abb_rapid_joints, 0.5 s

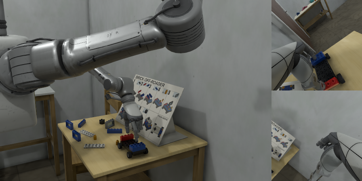R joints 90 66 -39 95 -102 103 -135, 594 -223 537, 0 0 -100, 100 0 0, 104, tips 9 -10 133, 25 112 135, 7 113 135, -11 113 131. L joints 77 39 -91 107 91 -36 -20, 545 -31 77, 0 2 -100, 13 99 1, 53, tips 11 -3 134, 16 -98 135, 6 -47 80, -11 -43 71. Torso joints 710. Base. Camera -83 -928 566, 57 78 -25, 81 -59 0
T_ROB_R: MoveAbsJ [90.1,66.5,-39.1,95.1,-101.5,103.0,-135.4], vmax, fine, tool0;
T_ROB_R: g_MoveTo 103.7;
T_ROB_R: Set_thumb [8.8,-9.9,133.1];
T_ROB_R: Set_index [24.9,112.2,134.9];
T_ROB_R: Set_middle [6.5,112.7,135.3];
T_ROB_R: Set_ring [-11.4,113.1,131.3];
T_ROB_L: MoveAbsJ [77.3,39.3,-90.7,107.0,90.9,-36.2,-20.1], vmax, fine, tool0;
T_ROB_L: g_MoveTo 53.1;
T_ROB_L: Set_thumb [10.9,-3.4,133.7];
T_ROB_L: Set_index [16.0,-98.2,135.1];
T_ROB_L: Set_middle [6.4,-47.2,79.8];
T_ROB_L: Set_ring [-11.1,-43.5,71.0];
Set_torso [710.4];
Set_base [0.0,0.0,0.0];

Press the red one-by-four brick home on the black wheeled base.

T_ROB_R: MoveAbsJ [90.1,66.4,-39.2,95.0,-101.5,102.9,-135.4], vmax, fine, tool0;
T_ROB_L: MoveAbsJ [76.7,39.0,-92.0,107.2,87.0,-35.0,-15.7], vmax, fine, tool0;
T_ROB_L: g_MoveTo 53.4;
T_ROB_L: Set_thumb [10.4,-2.8,133.6];
T_ROB_L: Set_index [16.0,-98.4,135.1];
T_ROB_L: Set_middle [6.3,-47.2,79.9];
T_ROB_L: Set_ring [-11.1,-43.3,70.5];
Set_base [0.0,-0.1,0.0];
